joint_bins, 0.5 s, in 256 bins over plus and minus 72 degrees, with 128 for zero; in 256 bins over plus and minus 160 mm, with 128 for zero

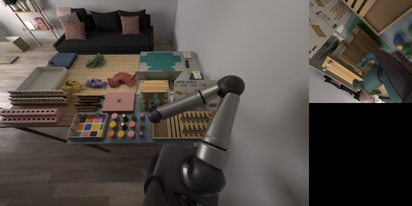R joints 0 68 72 128 44 -81 115, 415 338 272, 91 42 1, 2 -2 -100, 38, tips 15 20 124, 24 73 125, 7 74 125, -10 40 66, -21 39 60. Torso joints 797. Camera 6 182 869, 49 20 -84, 38 -92 0

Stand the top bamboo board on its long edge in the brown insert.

127 130 126 125 125 129 129 101 128 128 128 128 128 128 128 128 128 128 128 128 128 128 128 128
